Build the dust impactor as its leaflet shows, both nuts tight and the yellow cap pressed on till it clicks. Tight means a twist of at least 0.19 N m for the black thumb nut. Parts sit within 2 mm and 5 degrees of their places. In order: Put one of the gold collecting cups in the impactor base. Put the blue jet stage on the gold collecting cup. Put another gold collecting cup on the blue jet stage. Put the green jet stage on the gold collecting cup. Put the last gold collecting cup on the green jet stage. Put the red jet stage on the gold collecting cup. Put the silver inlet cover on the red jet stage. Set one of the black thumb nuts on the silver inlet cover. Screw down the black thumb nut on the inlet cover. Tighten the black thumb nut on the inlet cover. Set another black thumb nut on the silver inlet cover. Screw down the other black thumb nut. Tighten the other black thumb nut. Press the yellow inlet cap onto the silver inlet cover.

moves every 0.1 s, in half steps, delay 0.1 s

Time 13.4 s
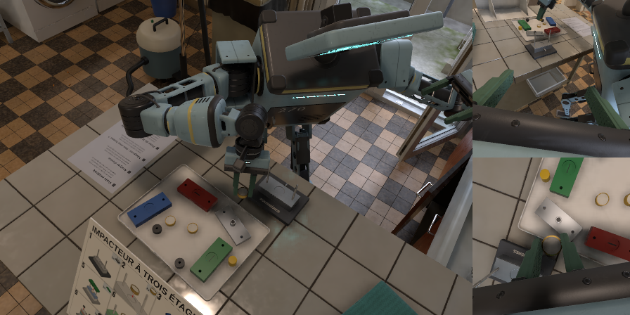C551 R525707387497594467400500508029e455673418 L652669439412544481480503598110e716710487

R592484549501494499500e575462446
R590494546500494500500e575454454
R583508541500494500500e574464460
R555534528e551494470
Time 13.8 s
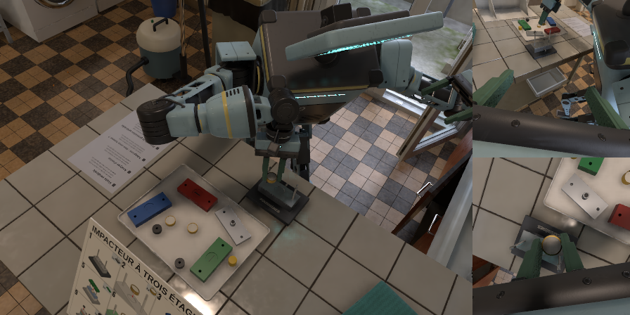C551 R545704397498594467400500503029e472665408 L652669439412544481480503598110e716710487

R525558513501498499500e519522483
R506570503e499536490
R500568500
R500548500
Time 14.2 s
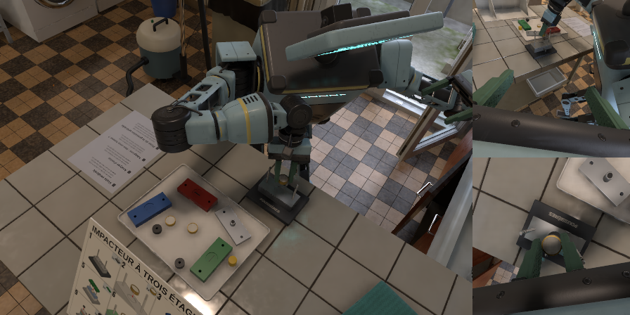C551 R550717400499595468400500502029e475671405 L652669439412544481480503598110e716710487

R500530500
R500514500
hold
hold
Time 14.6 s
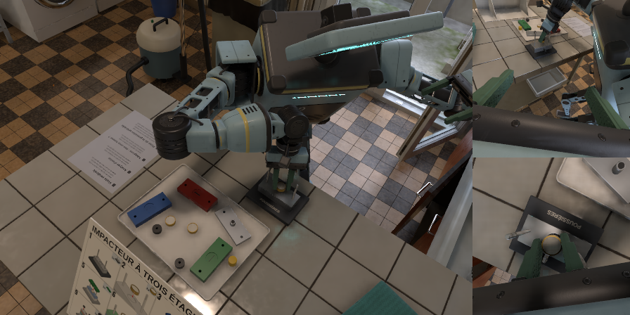C551 R550723400499595468400500502029e475674405 L652669439412544481480503598110e716710487

hold
R500510500
R499518501
R499520501
R500514500
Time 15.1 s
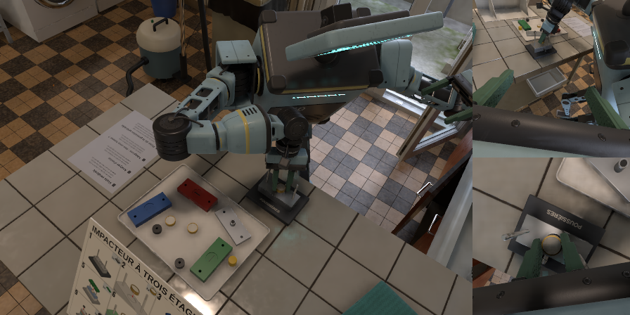C551 R550725400499595468400500502029e475675404 L652669439412544481480503598110e716710487

R500510500
R500508500
hold
hold
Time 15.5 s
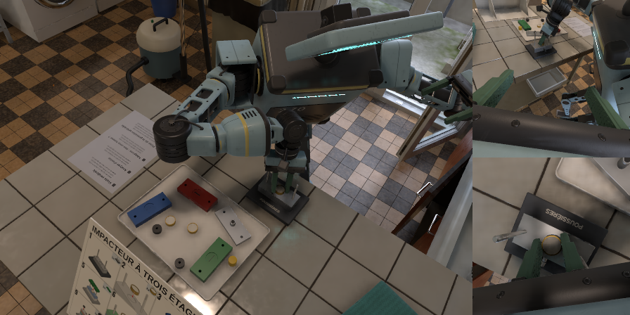C551 R550727400499595468400500502029e475676404 L652669439412544481480503598110e716710487

hold
hold
R499500501500500500511
hold
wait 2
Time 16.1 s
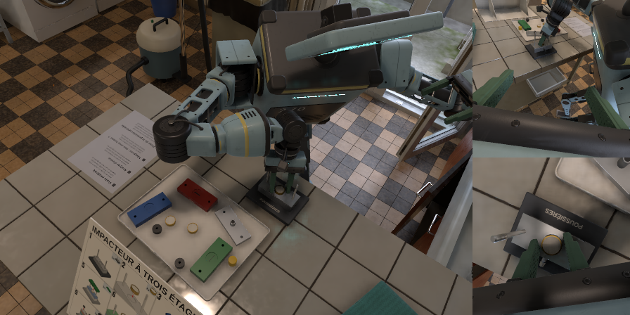C551 R550727401499595468400500502039e475676404 L653669439412544481480503598110e716710487

R500496500
R500472500
R500442500
R499416501e497446511
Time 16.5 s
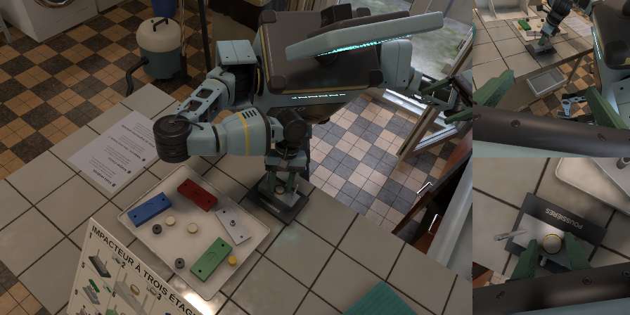C551 R550723400499595468400500502040e475673405 L652669439412544481480503598110e716710487

R494408500500494500524e492448515
R473426497504470502500e455476530
R444458494510444502500
R418486490510434502500
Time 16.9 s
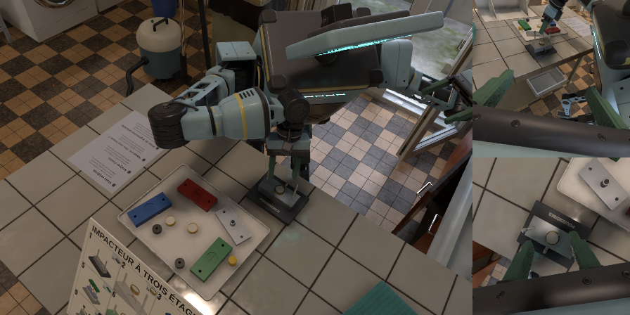C551 R546706400504595470401500487064e465668411 L653669439412544481480503598110e716710487

R403504488508432503500
R400514488508432506500
R401518489508432506500
R401524489507432507500
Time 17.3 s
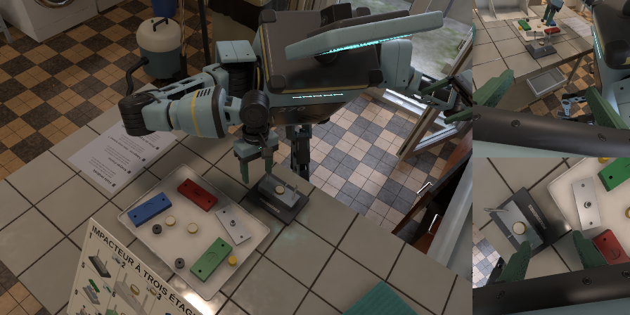C551 R525707397514597481420500440064e445677430 L652669439412544481480503598110e716710487

R400530488505434509500
R400532488505434509500
R400530488504434510500
R399530486504432510500
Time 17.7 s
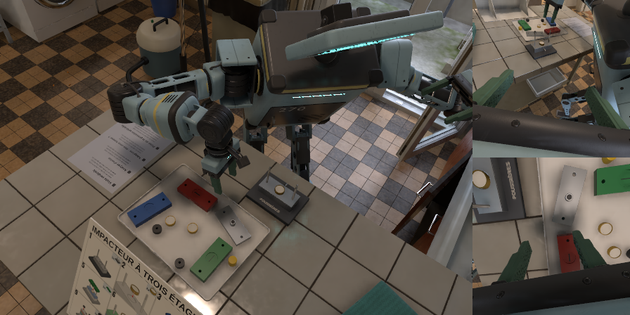C551 R504714395515599493458500409064e436682445 L652669439412544481480503598110e716710487

R399530486502432511500
R397532485499432511500
R397532485499432511500
R397532485498434510500
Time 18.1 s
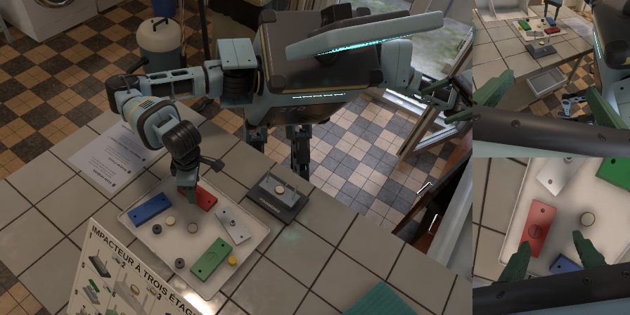C551 R481721392509600501507500400064e433683454 L652669439412544481480503598110e716710487

R400530485497434511500
R409528486495440510500
R421524488497448508500
R444516492497462506500
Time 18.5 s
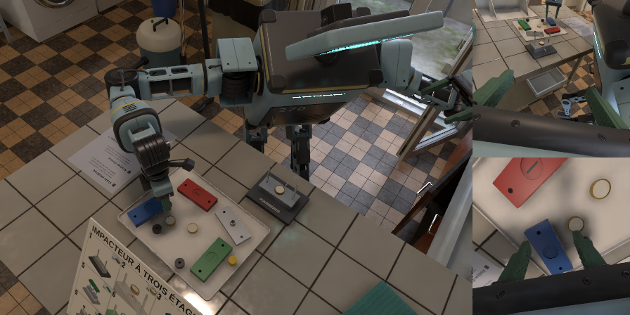C551 R460727389502600501551500414064e431683460 L652669439412544481480503598110e716710487

R468510494497478503500
R486504496499490501500
hold
hold
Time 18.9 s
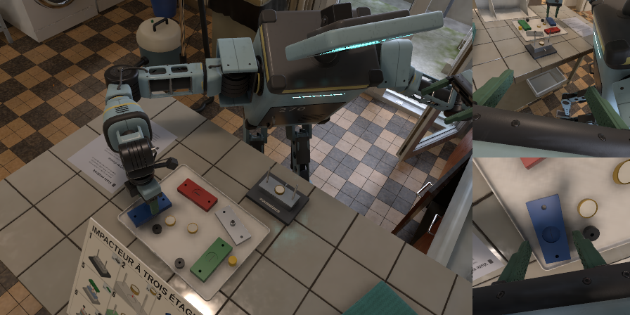C551 R454729388500600500563500422064e431683461 L652669439412544481480503598110e716710487

hold
hold
R500520500
R500538500
R500540500
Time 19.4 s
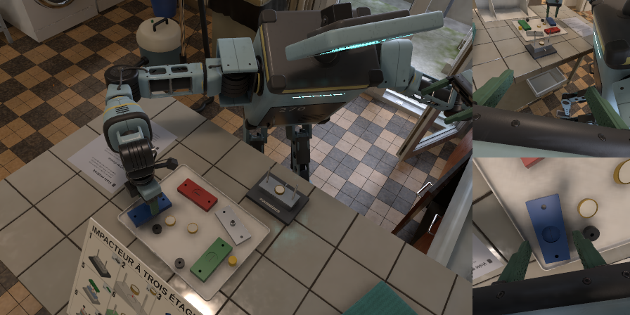C551 R454732388500600500563500422064e431683461 L653669439412544481480503598110e716710487

R500530500
R500522500
R500514500
hold
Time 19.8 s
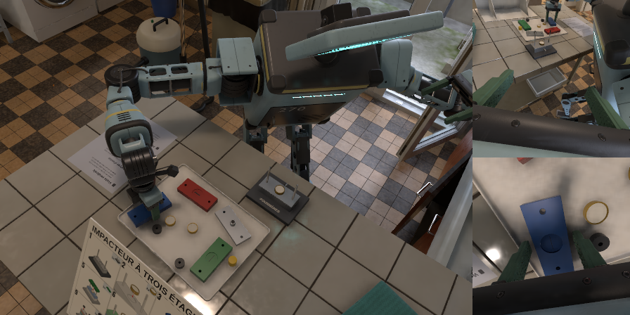C551 R454738388500600500563500422064e431683461 L652669439412544481480503598110e716710487

R500502500500500500474
hold
hold
hold
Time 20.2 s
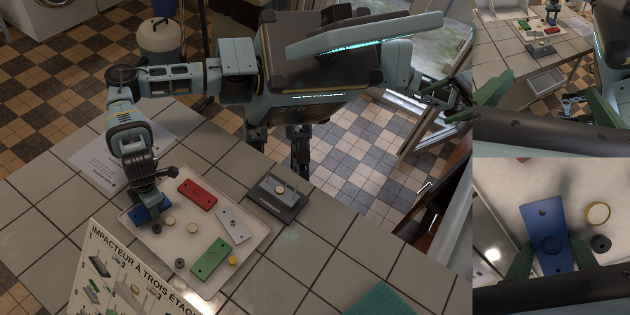C551 R454738388500600500563500422050e431683461 L652669439412544481480503598110e716710487

R500496500
R500476500
R506452500499504501500
R524436500500520500500
